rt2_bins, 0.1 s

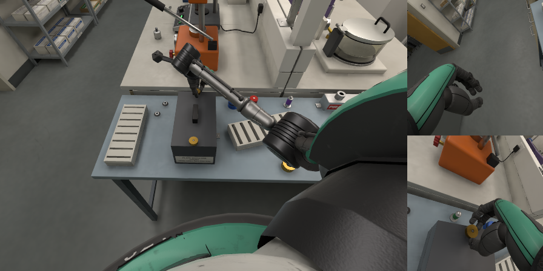R 567 -282 136, 0 1 -100, 65 -76 -1, 22, tips 8 27 123, 24 67 125, 5 61 124, -11 43 56, -22 42 51. L 362 429 277, 1 1 -100, -100 0 -1, 9, tips 14 -35 124, 23 -59 126, 6 -59 125, -10 -41 66, -21 -40 59. Base. Head -29 54. Camera 64 -35 629, 51 -28 -81, -48 -88 0

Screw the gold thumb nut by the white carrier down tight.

0 128 127 128 129 127 155 150 130 127 129 128 128 128 128 131 129 128 127 128 128 128 128 128 128 128 128 128 128 233 128 128 128 128 128 128 128 128 128 128 128 128 128 128 128 128 128 128 128 128
